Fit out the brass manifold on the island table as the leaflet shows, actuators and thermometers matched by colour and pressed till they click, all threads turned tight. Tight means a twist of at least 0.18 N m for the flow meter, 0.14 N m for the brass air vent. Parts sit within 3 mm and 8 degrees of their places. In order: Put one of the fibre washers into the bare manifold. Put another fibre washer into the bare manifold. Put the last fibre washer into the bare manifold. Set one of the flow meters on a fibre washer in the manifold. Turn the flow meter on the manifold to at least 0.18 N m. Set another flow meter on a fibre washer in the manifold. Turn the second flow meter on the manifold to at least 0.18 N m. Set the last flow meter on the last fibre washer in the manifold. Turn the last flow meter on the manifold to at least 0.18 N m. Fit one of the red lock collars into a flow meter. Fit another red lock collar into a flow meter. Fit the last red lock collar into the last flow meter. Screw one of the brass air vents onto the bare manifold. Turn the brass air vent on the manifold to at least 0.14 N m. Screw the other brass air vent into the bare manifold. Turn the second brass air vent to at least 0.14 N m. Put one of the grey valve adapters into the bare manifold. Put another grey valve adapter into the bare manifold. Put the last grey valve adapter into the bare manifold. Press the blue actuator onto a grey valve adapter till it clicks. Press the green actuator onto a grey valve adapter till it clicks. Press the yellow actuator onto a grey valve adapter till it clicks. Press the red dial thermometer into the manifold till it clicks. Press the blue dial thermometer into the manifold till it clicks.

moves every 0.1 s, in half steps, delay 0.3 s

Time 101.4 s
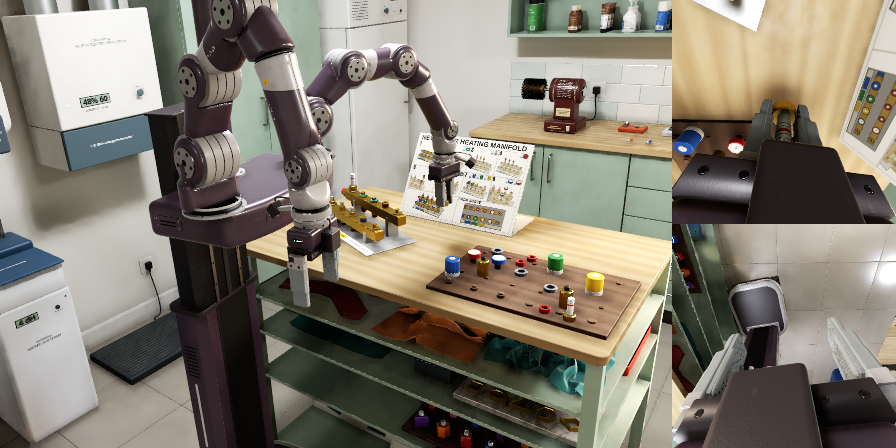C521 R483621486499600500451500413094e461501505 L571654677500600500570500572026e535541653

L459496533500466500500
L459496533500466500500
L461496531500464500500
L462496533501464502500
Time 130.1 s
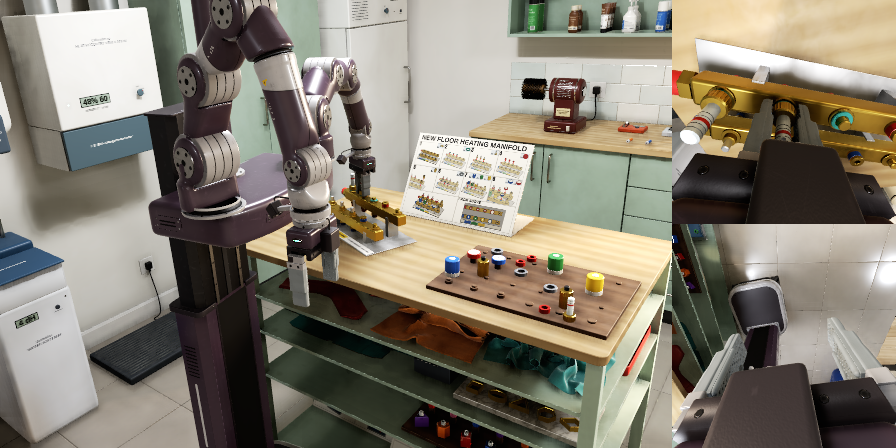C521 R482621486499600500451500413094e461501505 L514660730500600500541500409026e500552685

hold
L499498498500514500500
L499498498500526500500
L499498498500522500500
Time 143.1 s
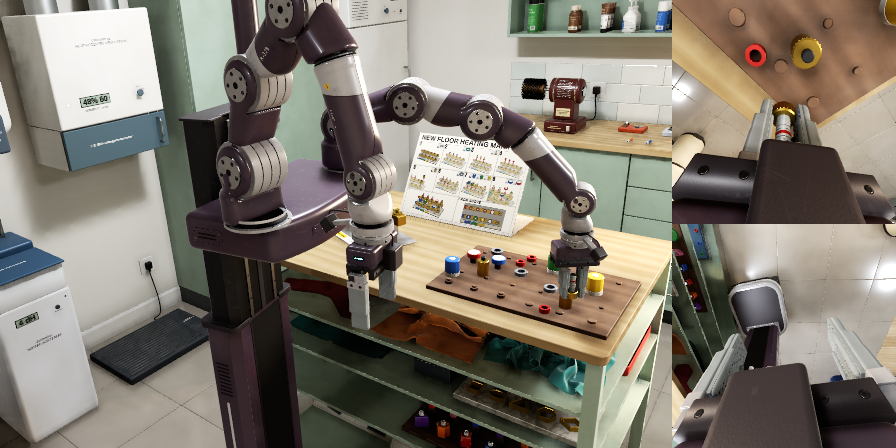C521 R507621466499600501452500413094e485501485 L623667549500600500600500498026e574564567

B477506500
B462510500
B453512499
B450512499
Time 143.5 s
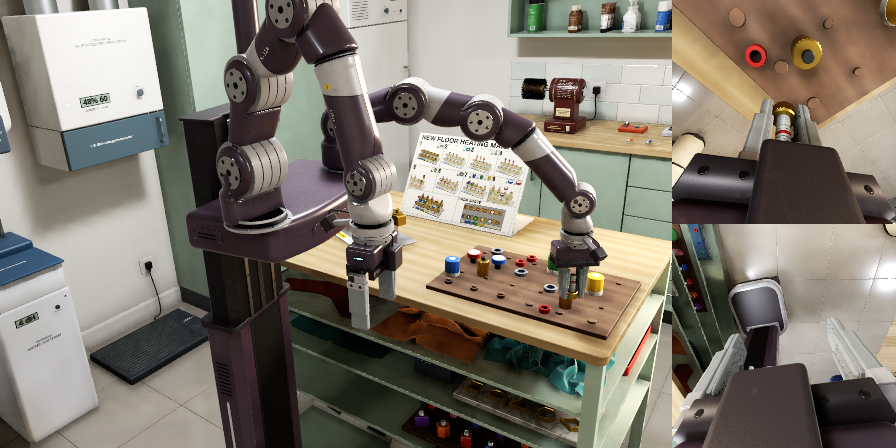C521 R506622467499600501452500412094e482500488 L622668550499600500600501498026e571563571

B453511500
B463509500
B478506500
hold
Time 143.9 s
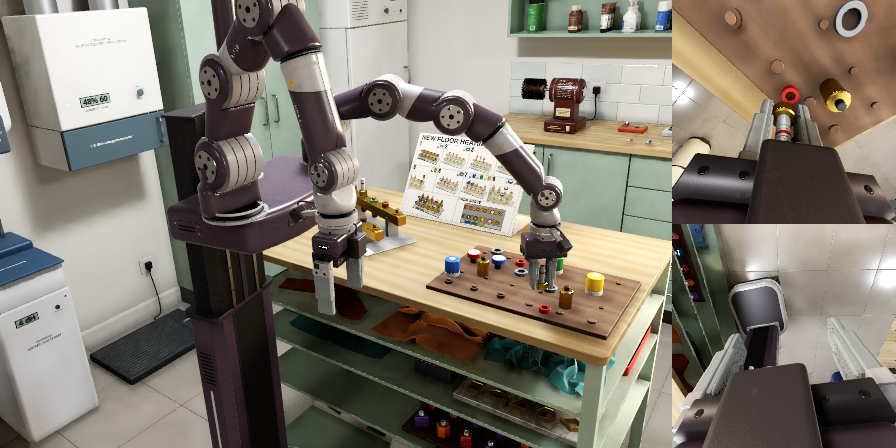C521 R487621484500600500451500413094e466500503 L604666567500600499600500498026e555563585

hold
hold
hold
hold
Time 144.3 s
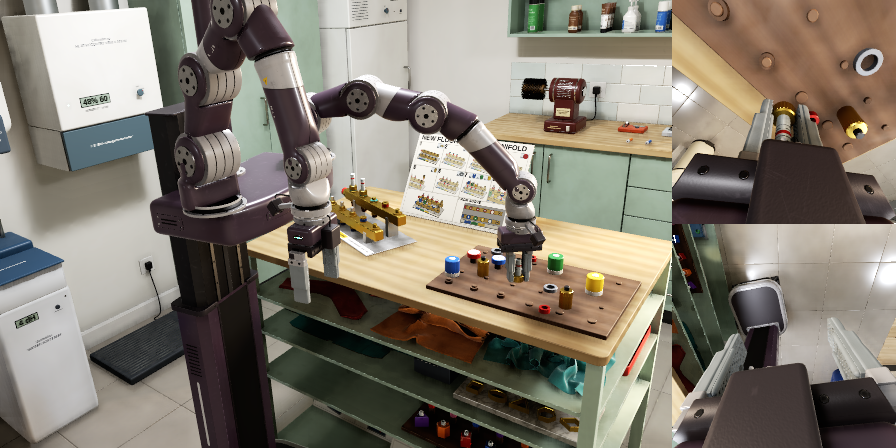C521 R484621488500600500451500413094e462501506 L600667571500600499600500498026e551564589

hold
hold
hold
hold
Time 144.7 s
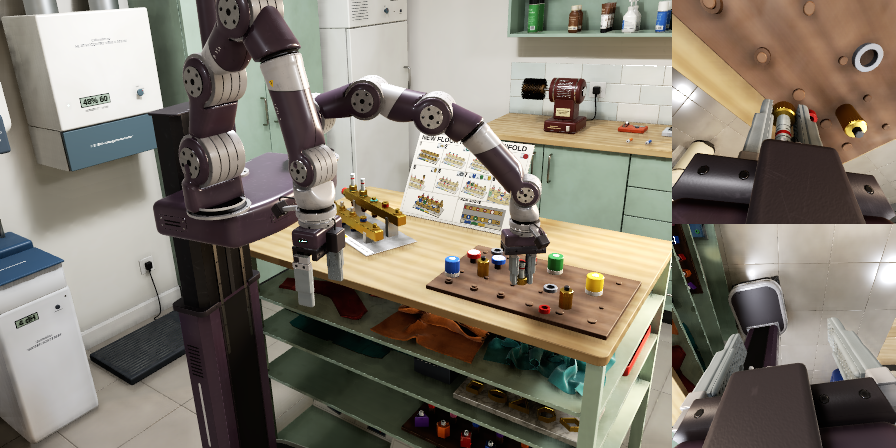C521 R484621487500600500451500413094e462500507 L600667570500600500600500498026e551564589

hold
L490480511500498500500
L484464527500494500500
L468464555500482500500
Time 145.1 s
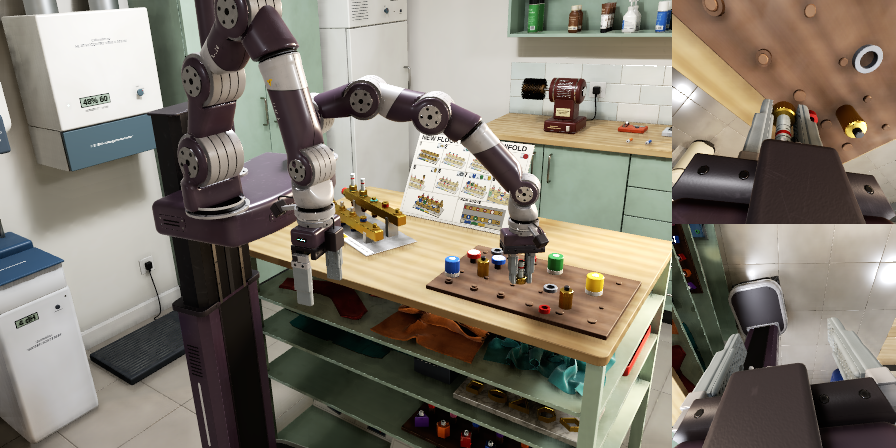C521 R484621487499600501451500413094e462501507 L601667570500600500600500498026e551564589

L455472580500472500500
L449480593501466502500
L448486594501464502500
L450490590501462502500
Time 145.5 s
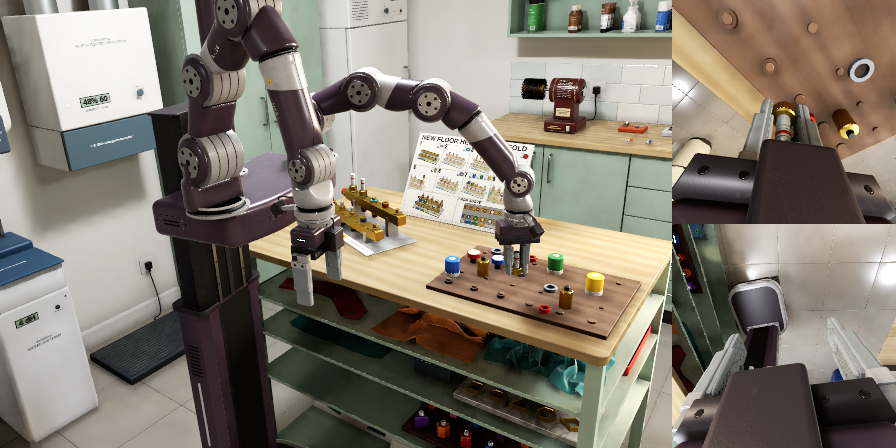C521 R484621487499600501451500413094e462501507 L596661578501600499600499507026e550551594

L453490583501462502500
L455490580501462502500
L454492578501462502500
L458492576501462502500
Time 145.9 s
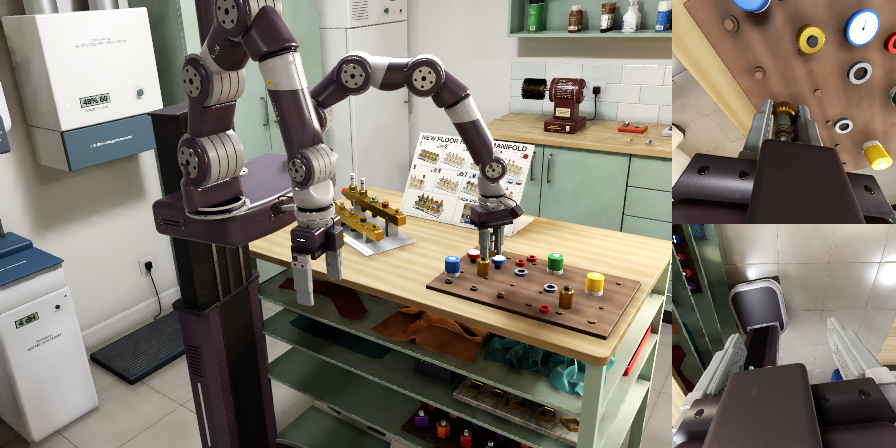C521 R484621487499600501451500413094e462501506 L586659598501600499594500533026e547542606

L459492575501464502500
L460492572503464501500
L459492570502462499500
L461492569500462500500
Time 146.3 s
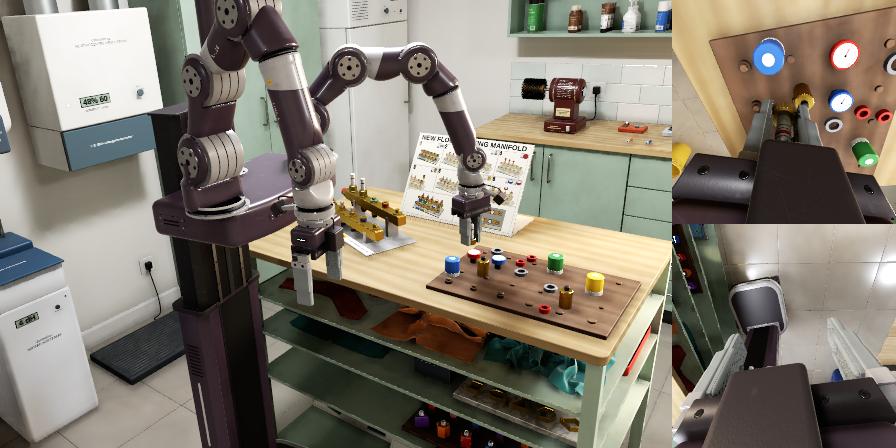C521 R484621487499600501451500413094e462501506 L576657616500600499579500561026e544537616

L461492569501462502500
L462492568501462502500
L463492565501462502500
L461492566501462502500
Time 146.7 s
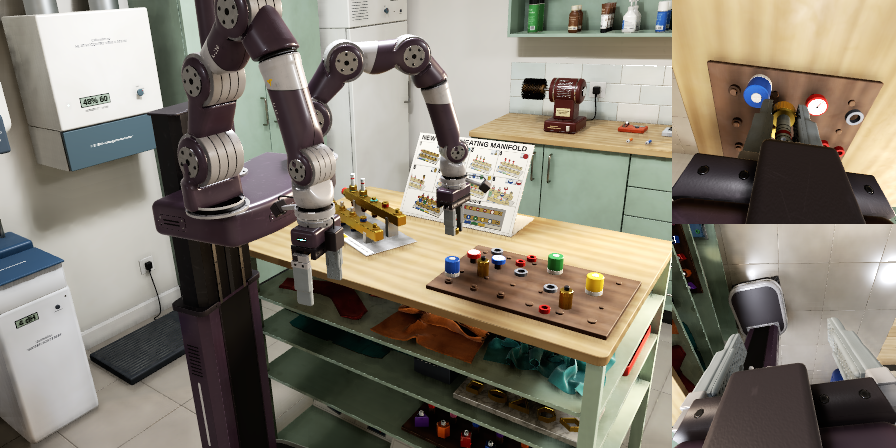C521 R484621487499600501451500413094e462501506 L569655629501600499562500578026e541533626

L461492566502462499500
L461492566502462499500
L462492568501464502500
L462492568501464502500
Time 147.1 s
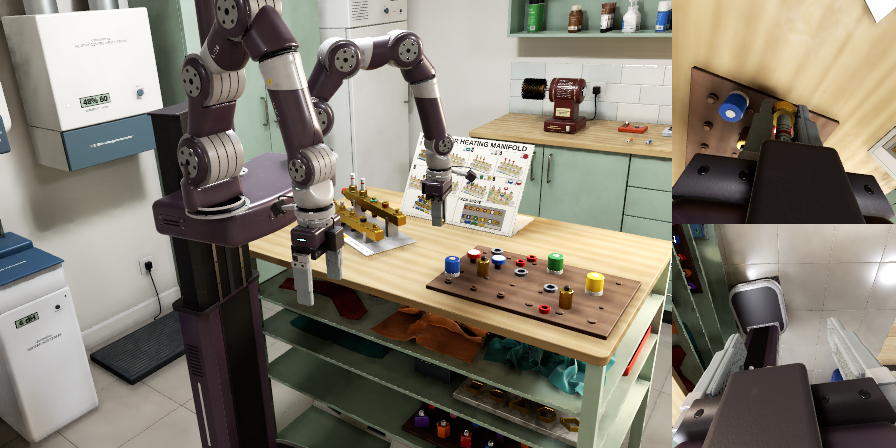C521 R484621487499600501451500413094e462501506 L561654643500600499538500593026e536531637

L461492569501462502500
L461492569501462502500
L461490569501462502500
L459490570502462499500
